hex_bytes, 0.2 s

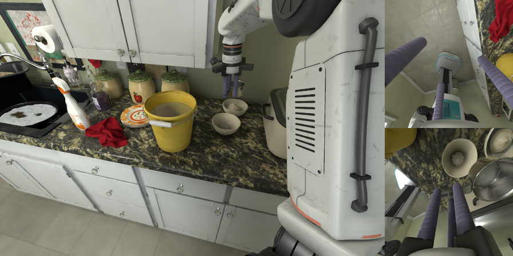R 153 320 611, 8 100 -2, 0 2 100, 29. L -547 205 320, 0 100 0, 39 0 92, 116. Camera 571, 0 64 77, 100 0 0

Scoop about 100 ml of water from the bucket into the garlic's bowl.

8F576A76D7ED86E9B0FFF800801800800800800000
